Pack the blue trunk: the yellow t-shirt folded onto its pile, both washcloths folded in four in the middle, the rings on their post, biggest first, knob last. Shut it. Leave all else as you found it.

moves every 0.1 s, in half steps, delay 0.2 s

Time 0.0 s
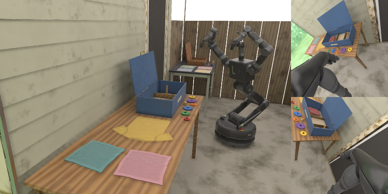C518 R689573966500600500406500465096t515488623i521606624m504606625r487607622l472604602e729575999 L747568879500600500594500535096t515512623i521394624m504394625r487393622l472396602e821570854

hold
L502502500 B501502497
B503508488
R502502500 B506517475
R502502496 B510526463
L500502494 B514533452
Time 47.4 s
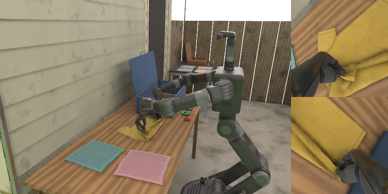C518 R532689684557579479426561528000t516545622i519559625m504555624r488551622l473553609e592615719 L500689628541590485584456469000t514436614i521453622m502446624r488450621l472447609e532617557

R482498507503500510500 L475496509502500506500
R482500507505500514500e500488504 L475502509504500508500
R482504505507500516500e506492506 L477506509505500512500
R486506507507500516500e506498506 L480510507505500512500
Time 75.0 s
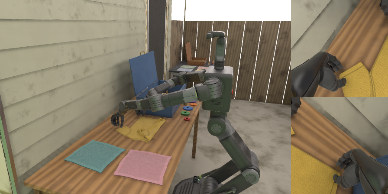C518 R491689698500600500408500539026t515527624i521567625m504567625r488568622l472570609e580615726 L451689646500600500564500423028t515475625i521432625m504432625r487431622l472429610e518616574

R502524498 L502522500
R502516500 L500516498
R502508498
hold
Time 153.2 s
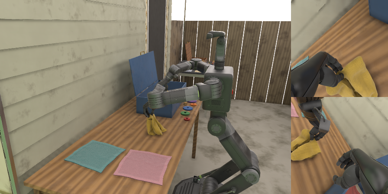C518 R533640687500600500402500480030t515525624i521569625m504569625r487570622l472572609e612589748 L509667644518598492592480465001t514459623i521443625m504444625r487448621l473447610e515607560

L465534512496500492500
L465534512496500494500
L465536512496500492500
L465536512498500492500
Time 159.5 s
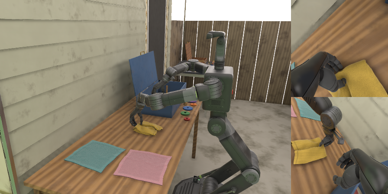C518 R527644684500600500402500480030t515525624i521569625m504569625r487570622l472572609e605590746 L487687652528595489589470466030t515475624i521431625m504431625r487430621l473429610e517615575

R489514491t500499500i500501500 L500492496502502502500t500501500l500499500
R479524485 L500484496502506504500
R471528480m500501500r500501500l500501500 L498480494502508506500i500499500m500499500r500499500
R467536476500498500500e459512479 L498476494504510506500
R464538474e459510479 L497474490504512508500l500499500
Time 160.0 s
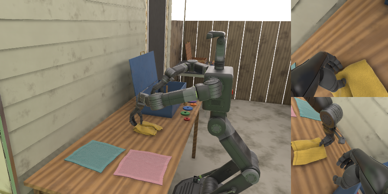C518 R524646682500600500402500480030t515524624i521569625m504569625r487570622l472572609e603591745 L487686651527596489589471465030t515476624i521431625m504431625r487430621l473428610e517614573

R462540474500498502500 L497476488504512508500
R463540476 L497480488504512508500
R463540478500498500500 L497486486504514506500
R465538480t500499500i500501500 L497488486504518506500t500501500
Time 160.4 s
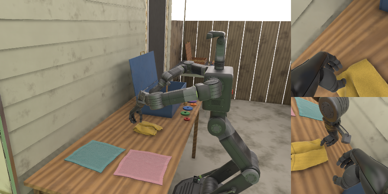C518 R517653678500600500402500479031t515524624i521570625m504570625r487571622l472573609e595594741 L486681650521597489587476458031t515476624i521430625m504430625r487429621l473427610e516612569

R467536480502498498500 L497492482504522504500
R469536480502498496500 L497494480506524504500
R469534482 L495494478506524504500
R469536482500498496500m500501500r500501500l500501500 L495494476504524504500i500499500m500499500r500499500
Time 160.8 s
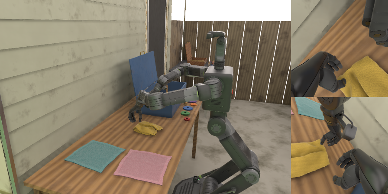C518 R510661674501600500402501478032t514523624i521570625m504570625r487571622l472573609e587598736 L485678647516598490583481447032t515476624i521430625m504430625r487429621l472427610e516610563

R471536482500498496500 L496496474504524504500
R471534482500498496500 L496496474504524504500
R473532484502498498500 L496498470504524506500
R475532486502498496500t501499500 L496498470504524504500t500501500l500499500
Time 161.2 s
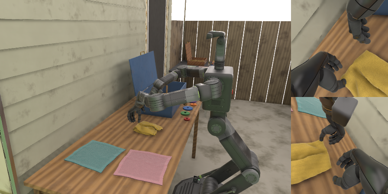C518 R504667670505600500403505476033t514523624i521571625m504571626r487571622l472573609e581602730 L483677643511599490573485434033t515477624i521429625m504429625r487429621l472427610e516610556

R479528489 L498498470504522504500e506492462
R481522491500500498500 L498498474504518504500e506490468
R486518493 L497500478504514504500
R490514495500500498500 L499500484502510502500
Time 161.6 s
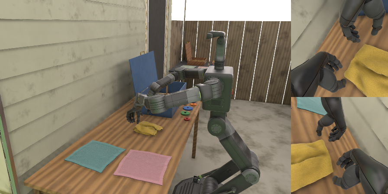C518 R499673668507600501403508475033t515523624i521571625m504571626r487572622l472573609e576605725 L482676637507599492562489423033t514477624i521429625m504429625r487428621l472427610e517609549

hold
hold
hold
hold
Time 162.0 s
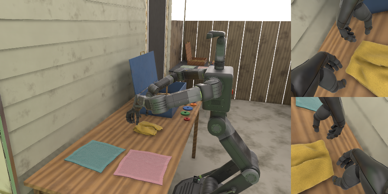C518 R496676667509600502404509475034t515522624i521571625m504571626r487572622l472573609e574606722 L481676634504600493557492418034t514477624i521429625m504429625r487428621l472426610e518608545

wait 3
L502500502
hold
R502500500
hold
hold
R500504500 L502504502
R496506498 L502508508
R492512496 L501514514500500498500
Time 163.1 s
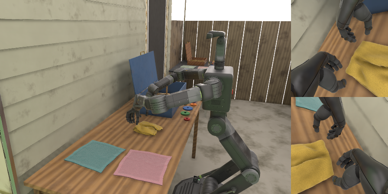C518 R496676667509600502404509475034t515522624i521571625m504571626r487572622l472573609e574606722 L481676634504600493557492418034t514477624i521429625m504429625r487428621l472426610e518608545

R488516495500500498500 L499516518498500498500
R488524493 L499522520
R486526493502500498500e485508479 L499526522
R488528495502500498500e485506479 L499528520498500500500
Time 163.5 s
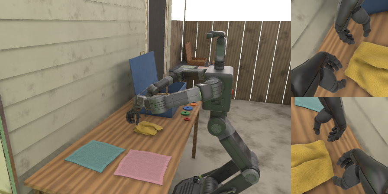C518 R495678666509600502404509475034t515522624i521571625m504571626r487572622l472573609e573607720 L481678636505600492557491418034t514477624i521429625m504429625r487428621l472426610e518610548

R488526495 L499526518
R494528498500500498500 L499528512498500498500
R498530498 L502530508
R500530500 L502532502498500500500
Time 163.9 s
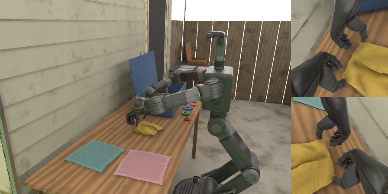C518 R492683665511599502404511475034t515522624i521571625m504571626r487572622l472573609e570609716 L481683640506599491557489418034t514477624i521429625m504429625r487428621l472426610e517612553

R500532498 L502530500
R500530498 L502530500
R502526498 L502526500
R502520500 L500520500
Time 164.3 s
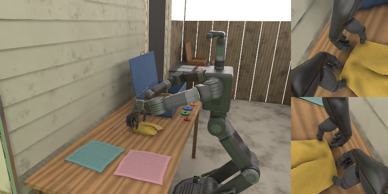C518 R491689665512599502404512475034t515522624i521571625m504571626r487572622l472573609e570613714 L481689641506599490556488418034t514477624i521429625m504429625r487428621l472426610e518615556

R502514500 L502514500t501500500
R502508500 L502510500
hold
hold
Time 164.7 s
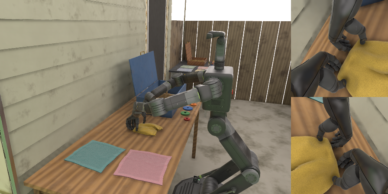C518 R491693665511599502404512475034t515522624i521571625m504571626r487572622l472573609e569615713 L480693641506599490556488418034t515478624i521429625m504429625r487428621l472426610e518618557

Rt499500501 L502502498t500500501
hold
Rt500502500i500498500m500499500r500496500l500496500 Lt500499500i500501500m500501500r500504500l500504500
R502504500500500498500t501508498i500495499m500496499r500492500l500493500 L502502500t500494499i500504500m500503500r500507500l500507500
R504504502t501513497i500492499m500495499l500493500 L504502500498500498500t501489497i500507499m500504499
Rt501514497i500492499m500495499 Lt501486497i500508499m500504499r500504500
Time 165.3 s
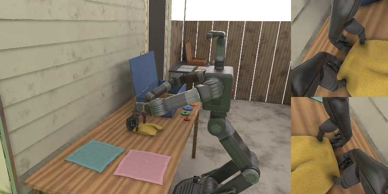C518 R491693665512599502404512475032t515523625i521570625m504571625r487570622l472572609e569615713 L481694641506599490556488418032t515477624i521429625m504429625r487430621l472428610e518618557

R504502500502500500500i500494499r500498500l500497500 L504502500t501488497i500507498m500504499r500503500l500503500
R504502500502500498500t501507498i500495499m500496499r500497500l500497500
Rt500506499i500496499m500496500r500497500l500496500 L504504500t500494499i500504499m500503500r500503500l500503500
R504502500r500497500 L504504498m500503500
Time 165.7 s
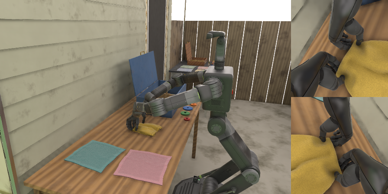C518 R492694665513599503404513475013t516536622i521562624m504565624r487563622l472565609e569615713 L481694641507599489556487418014t516465622i521437624m504434624r487436621l472434610e518618558

R504502500i499497499m500498500r500497500l500497500 Lt500495499i500504500r500502500l500502500
R504504502t500505499i499496500m500497500r500497500 L504502496498500500500t501494499m500503500r500502500l500502500
R504504502i500495499l500498500 Li499505499r500503500l500503500
Rt501505499i500495499r500498500l500498500 L502504498t500494499i499505499m500503500
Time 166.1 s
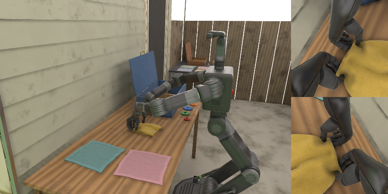C518 R492694665513599503404514475007t516539622i521560624m504562624r487560622l472561609e569615713 L481694641507599489556487418011t516463622i521438624m504437624r487439621l472437610e518618557

Rt500504499m500498499r500498500l500497500 Lt500494498i500506498m500503499r500503500l500502500
Rt500501500i500497500m500499500r500498500 Ll500502500
Rt500505499i500495499m501498500r500498500 Li500506498m500503499
Rt501506498i500494498 Lt500494498r500501500
Rt501507498i499493498m500497499r500498500l500499500 Li499506499
Rm500497499l500498500 L502504498
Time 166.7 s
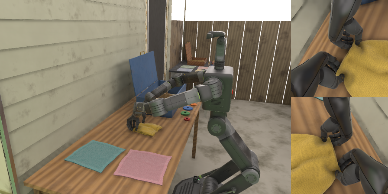C518 R493694665513599503404514475004t516540622i521559625m504559625r487556622l472558609e570615713 L482694641507599488556486419007t516462622i521439624m504440624r487443621l472441610e518618557

hold
Ri500493498 Lt500493498l500501500
Rt501507498 Li500506498m501502500r500501500
Rr500499500
Ri500493498 Li500507498m500503499
Rt500508497m500497499 Lt500492498m500503499l500501500
Ri499492497l501499500
Lr500501500
Li500508498m500503499
Ri500492498
Ll500501500
Lt500491497m500504499r500501500
Rr500499500
hold
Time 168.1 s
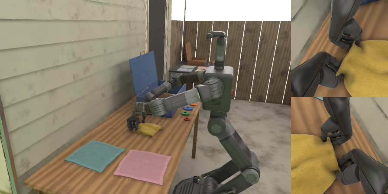C518 R493694665513599503404514475003t516540622i521558626m504557624r487553622l473555609e570615713 L482694641507599488556486418006t516461623i521440625m504441625r487445621l472443610e518618557

hold
hold
hold
Rt501509497
hold
hold
Ri499492497m500497499l500499500
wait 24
R504498500500500502500 L504498496502500500500e498492494
R506490500 L506490494502500502500
R510478503498500506500 L509480491504500504500l500501500
R512468503498500508500 L509470489506500504500
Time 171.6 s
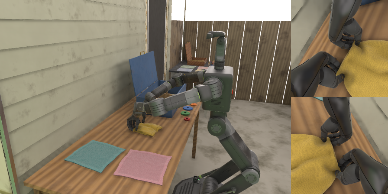C518 R493693665513599503404513475002t516540622i521558625m504556624r487552622l473554609e570615713 L482693641507599489556487418006t516461623i521440625m504441625r487446621l472444610e518617557

R516460501497500510500 L513460487508500504500i499508498
R516456501498500508500e514474529 L517454487508500504500
R520456499498500506500 L521454485506500504500i499509497
R522454499500500506500 L521454485504500504500t500491497m501504499r500501500
